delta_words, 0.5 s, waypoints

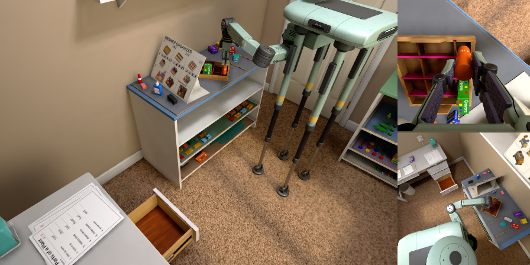R 184 802 1536, 0 100 0, -15 0 -99, 26. Base. Camera 1695, 0 69 72, 100 -1 0

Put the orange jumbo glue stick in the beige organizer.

R left 1 down 35 near 1 tipaway 0 close 9 B500500500
